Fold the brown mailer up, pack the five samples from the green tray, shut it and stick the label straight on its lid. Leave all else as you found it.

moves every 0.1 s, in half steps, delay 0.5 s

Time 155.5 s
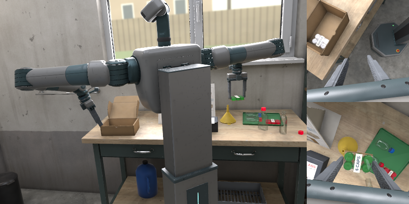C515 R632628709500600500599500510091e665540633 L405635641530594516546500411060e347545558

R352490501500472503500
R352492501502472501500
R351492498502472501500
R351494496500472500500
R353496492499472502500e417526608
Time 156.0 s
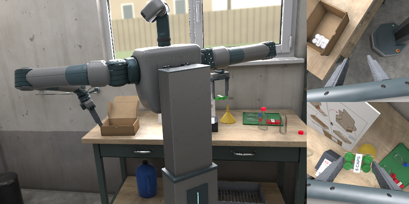C515 R602625711500600500595500530091e659543649 L405635641530594516546500411060e347545558

R353498490499472502500
R352498487500474500500
R352500484502474501500
R353502480502474501500
R354504481500474503500
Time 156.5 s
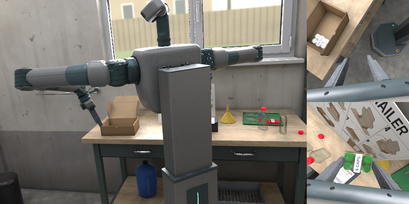C515 R575624711500600500589500546091e650548665 L405635641530594516546500411060e347545558

R354504478499474502500e374520585
R354504478499474502500e368518579
R355506476500472500500e363518572
R354506475502472501500e359518564
R355510474502470501500e355516556
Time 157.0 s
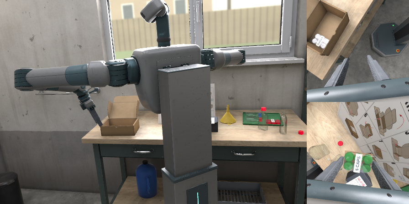C515 R546624708500600500579500562091e630553685 L405635641530594516546500411060e347545558

R356512469502470501500
R358518466502468501500
R359520462500466503500
R362524457500464503500
R364528455499462502500
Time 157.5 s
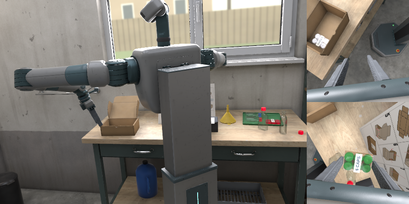C515 R514626703500600500564500577091e599558702 L405635641530594516546500411060e347545558

R365530454502460501500
R365530456502462501500
R364530461502464501500e357516488
R366530469500468503500
R368530483500474503500
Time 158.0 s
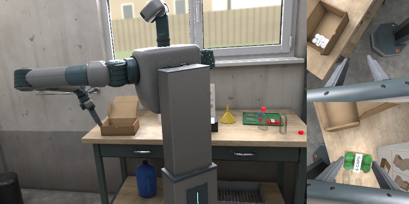C515 R488630697500600500547500588091e575561707 L405635641531594516546500411060e347545558

R372532497500482503500
R374530511
R376530522502494501500
R378530529
R384528531
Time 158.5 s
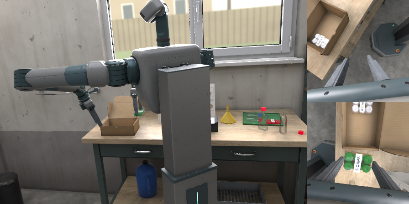C515 R458637689500600499521500598091e541566705 L404635641531594516546500411060e347545558

R418520523
R455510514
hold
hold
hold
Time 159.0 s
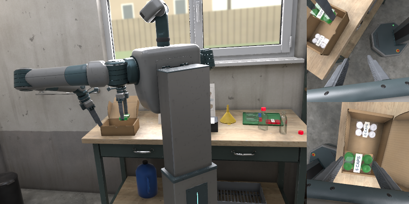C515 R435643692501600499516501599091e522569698 L405635641531594516546500411060e347545558

hold
hold
hold
hold
R506496499
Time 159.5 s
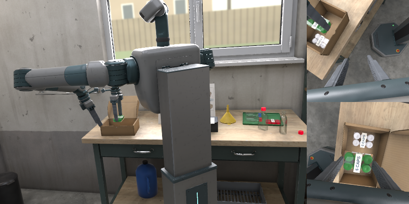C515 R427646694500600500516500599091e512570693 L405635641531594516546500411060e347545558

hold
hold
hold
hold
R504534505
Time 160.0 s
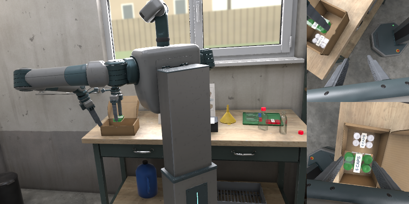C515 R426646694500600500516500599091e512570693 L404635641531594516547500411060e347545558

R504570511e489534484
R506600515e488548479
R505604516
R503594512502498501500
R504576505
R503548502
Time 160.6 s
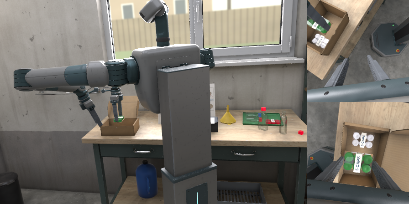C515 R427650695500600500516500599091e512572693 L405635641531594516546500411060e347545558

R503524500502500501512
hold
hold
R503498500
R503490500
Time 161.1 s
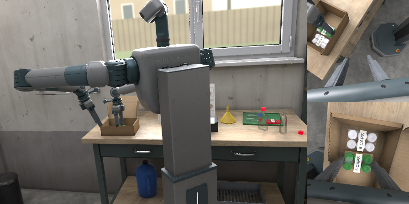C515 R427668697500600500516500599091e510580689 L405635641531594516546500411060e347545558

R502458497
R503418492
R508386483e514440528
R520372477500500500503e522432534
R553386470
R588410466
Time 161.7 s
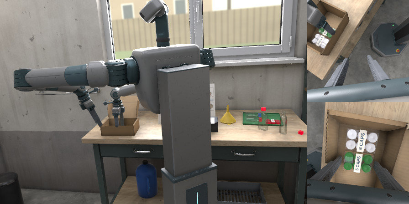C515 R427668697500600500516500599103e510581689 L405635641531594516546500411060e347545558

R619436464
R637452468498502499500
R645460476498508499500
R647462488498514499500e632484537
R646464505498522499503e634478531
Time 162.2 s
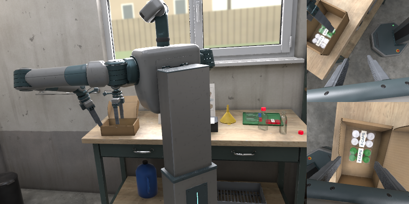C515 R431647694500600501516499599106e518569697 L404635641531594516546500411060e347545558

R644464518498528499500
R644466531497534498500
R642466537497538498500
R643468542498538499500
R643470542498538499500
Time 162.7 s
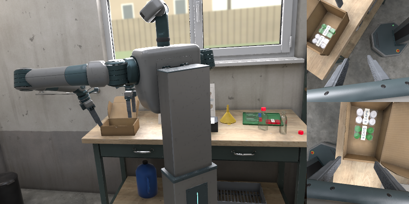C515 R454639689499600501519499598106e539567704 L405635641531594516546500411060e347545558

R643472540498538499500
R645474536498536499500
R645478534500534500500e641474468
R646480529500532500500
R646484525498530499500
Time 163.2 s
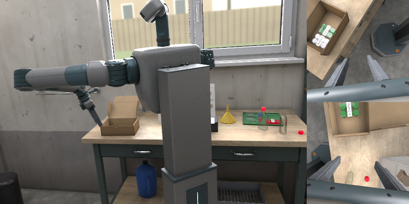C515 R482632695499600501540500591109e567563708 L405635641531594516546500411060e347545558

R648486523498528499500
R647490520500528497500
R648492519501526498500
R648492516501526498500
R648492516500526500500
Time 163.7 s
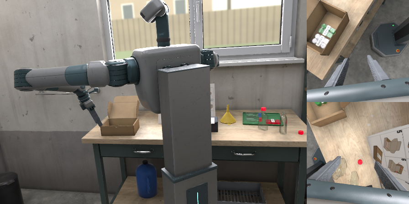C515 R513627704499600500563500578109e602558701 L405635641531594516546500411060e347545558

R648492513498526499500
R648494513498526499500
R649496512501526498500
R648498509501528498500
R649500504501528498500
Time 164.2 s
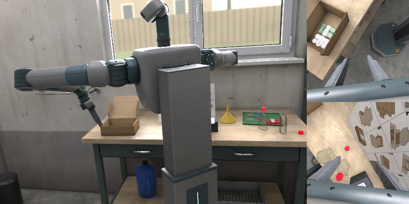C515 R542625709499600500577500564109e628554686 L405635641531594516546500411060e347545558

R650500500500528500500
R648502499500528500500
R648504496500528500500
R648504493501528498500
R649504492500530497500
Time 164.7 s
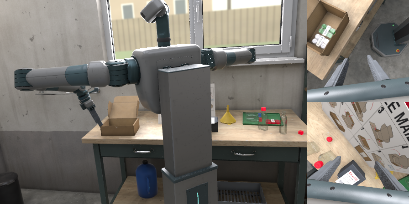C515 R572625712499600500587500549109e647549667 L405635641531594516546500411060e347545558

R647506490501530498500e537478420
R648506489501530498500e532480421
R648510483500528500500e527486428
R645512476500528500500
R643514470501528498500
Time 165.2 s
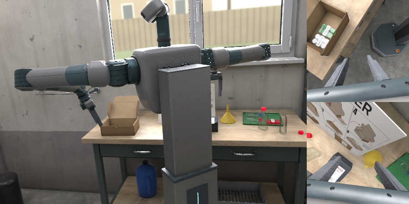C515 R601626712499600500595501531109e659543648 L405635641531594516546500411060e347545558

R642518461501528498500
R639520452501528498500
R636522445501528498500
R631524438501526498500e511488438
R629526434500526497500e509494444
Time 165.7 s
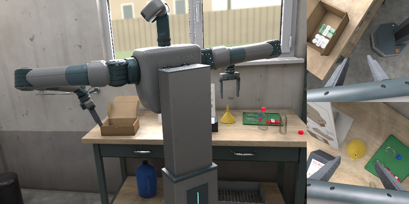C515 R631628710499600500599501512109e665539633 L405635641530594516546500411060e347545558

R629528432498526499500
R629530432500526500500
R627530430500526500500
R623536432501526498500
R602560444501520498500e502518487
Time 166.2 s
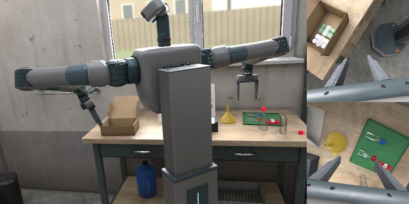C515 R656632702499600500600501494109e668536622 L405635641530594516546500411060e347545558

R577580458501516498500e501528508
R545568474e501526516
R522540487e500516513
R508514493
hold
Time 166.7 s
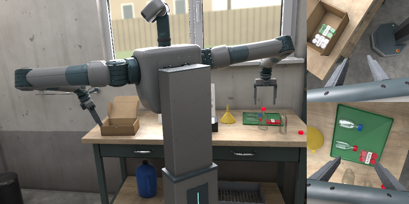C515 R681639689499600500597501477109e669536613 L405635641530594516546500411060e347545558

hold
hold
hold
hold
R498498499
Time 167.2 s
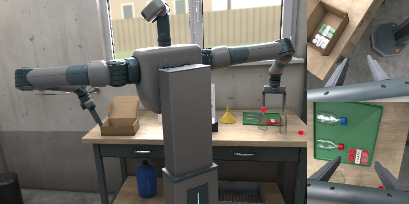C515 R691650684499600500595501470109e669539614 L405635641530594516546500411060e347545558

R497498498
R497498498
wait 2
R498526499
R500556497
R500574497500502500500
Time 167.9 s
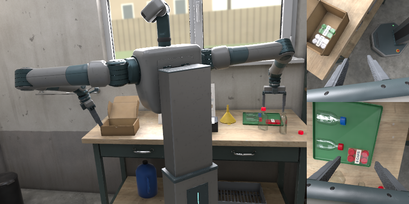C515 R691650684499600500595501470109e669539614 L405635641530594516546500411060e347545558

R500578497
R501568498
R500558497
R500536497
R500518497
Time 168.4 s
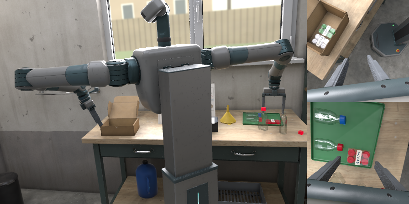C515 R691656684499600500595501470109e669541616 L405635641530594516546500411060e347545558

hold
hold
hold
R500498497500500500471
hold
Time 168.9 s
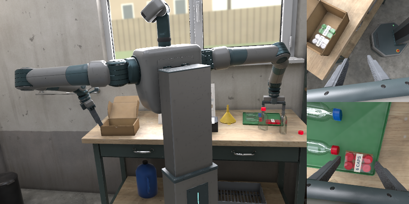C515 R691668684499600500595501469109e668545624 L405635641530594516546500411060e347545558

hold
hold
R498492499
R497462498
R497426498
R497390498e509468442
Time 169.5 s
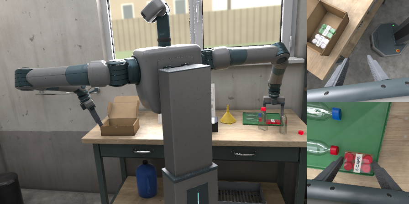C515 R691669684499600500595501469091e667546624 L405635641530594516546500411060e347545558

R488370503500498500500
R462372517500492500500
R430388533500486500500
R401414548500480500500
R384434558500476500500
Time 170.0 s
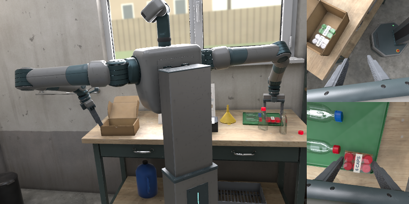C515 R691662684499600500595501469091e668544621 L405635641530594516546500411060e347545558

R373448562500474500500
R370456563500474500500e495504544
R369460562499474502500e493512552
R367460560499474502500e491514558
R364462558499472502500e488514566
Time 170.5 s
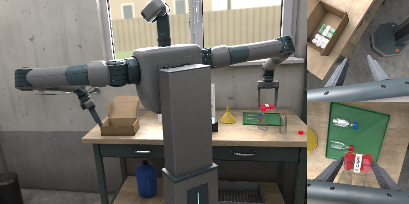C515 R680640690500600500597500476091e669536613 L405635641530594516546500411060e347545558

R362466551500472500500e487520568
R358470543500472500500
R355472536502472501500
R354476528502470501500
R353480520502470501500
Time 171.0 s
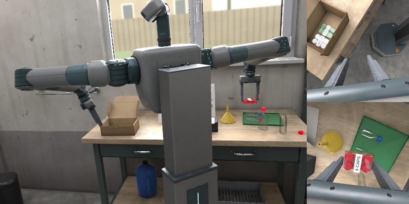C515 R652631704500600500600500496091e667537624 L405635641530594516546500411060e347545558

R350484513499470502500
R348488506499470502500
R348490503499470502500
R349490502500470500500
R350490500500472500500
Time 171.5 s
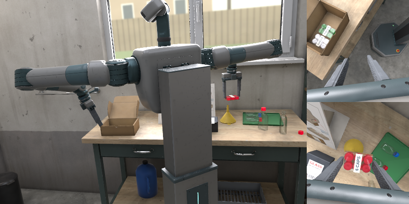C515 R623626711500600500599500516091e663540638 L405635641530594516546500411060e347545558

R350490497502472501500
R348492496500472503500
R348494493500470503500
R348498489499472502500e414526605
R350498487500472500500
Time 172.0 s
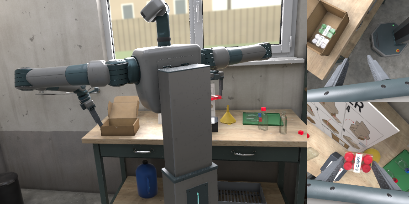C515 R596625712500600500594500534091e657544652 L405635641530594516546500411060e347545558

R350500483500472500500
R350500480500472500500
R351502478500472500500
R351504478502474501500e375522586
R351506478502474501500e370520580
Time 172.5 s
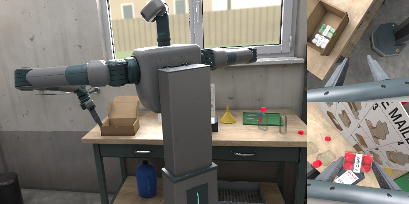C515 R565624711500600500585500552091e644550672 L405635641530594516546500411060e347545558

R351506476500474503500e363518572
R350508473500472503500
R353510470500470503500
R354514465502468501500
R356518462500464500500
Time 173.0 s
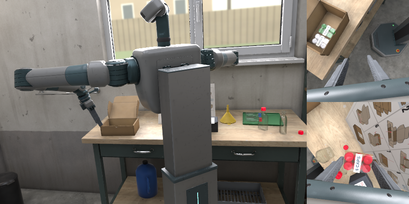C515 R533625708500600500573500568091e616556694 L405635641530594516546500411060e347545558

R358522456500462500500
R360526453500460500500e352522521
R363528450500460503500e356520512
R364530448500458503500e355520504
R366532449500460503500e356524495
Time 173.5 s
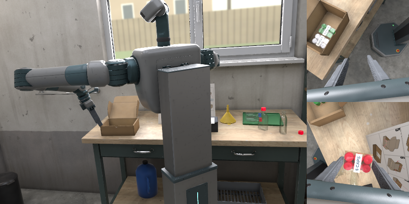C515 R506627702500600500559500581091e594559704 L405635641530594516546500411060e347545558

R366536455500462503500e360524487
R369540472500468503500
R372544487502476501500
R377548508502484501500
R387548520
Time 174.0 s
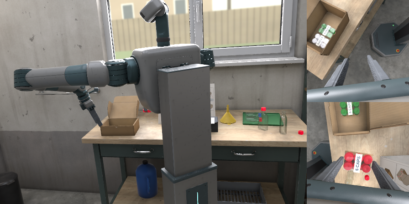C515 R475634692501600500532500595091e558564707 L405635641531594516546500411060e347545558

R422534521
R459518514
R487506508
hold
hold
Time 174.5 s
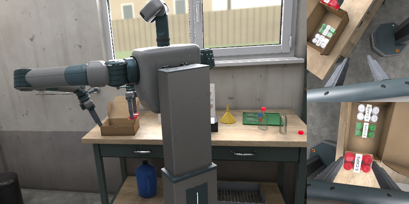C515 R449643690501600499516501599091e533569702 L404635641531594516546500411060e347545558

hold
hold
hold
R504498498
R507498498
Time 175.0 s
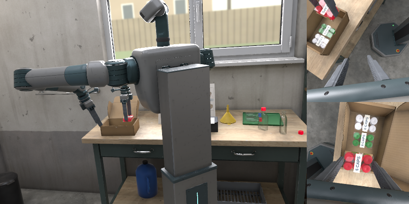C515 R444645692500600500515500599091e528571700 L405635641531594516546500411060e347545558

hold
hold
hold
hold
R504534505
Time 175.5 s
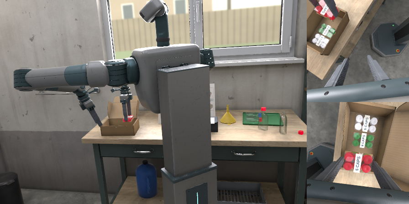C515 R443646692500600500515500599091e528571700 L404635641531594516546500411060e347545558

R504568511
R506598515e495550484
R505604516e494552481
R503594512e492546481
R502576507
R503548502
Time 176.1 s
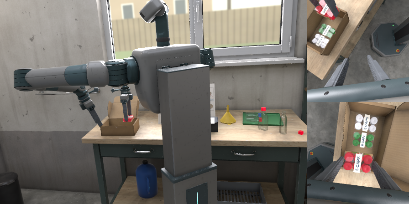C515 R444648692500600500516500599091e528573700 L405635641531594516546500411060e347545558

R504524501502500501512
hold
R503500500
hold
R503492500
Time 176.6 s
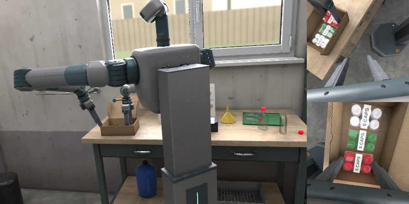C515 R444667695500600500516500599091e527582696 L405635641531594516546500411060e347545558

R502458497
R503416492500500500496
R508382483
R519368474500502500479
R550378467e542438531
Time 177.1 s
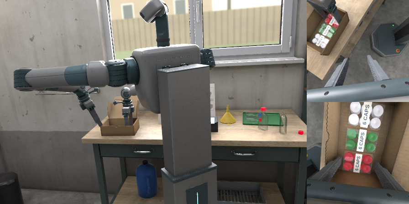C515 R444669695500600500516500599103e528582696 L405635641531594516546500411060e347545558

R585398464498504499489e572448534
R616422475498516499500e602460534
R636438489498532499500
R643448512498552499500
R644454528498566499500
